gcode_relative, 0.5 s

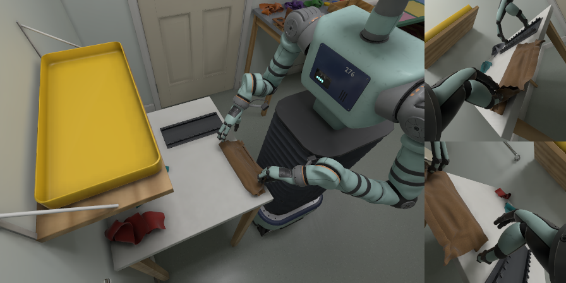R 387 -100 64, 12 9 -99, 92 37 14, 70, tips 12 -2 104, 18 81 105, 3 80 105. L 352 114 38, 26 -19 -95, -77 56 -32, 0, tips 13 -35 102, 18 -46 104, 3 -49 103. Base. Camera 673 336 709, -26 -53 -80, -91 40 3

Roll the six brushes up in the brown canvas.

T1 G91 G1 X0.0 Y0.0 Z0.0 A0.0 B0.0 C0.0 S69.3
T2 G91 G1 X-11.3 Y7.3 Z-7.2 A-6.2 B-8.3 C0.4 S0.0
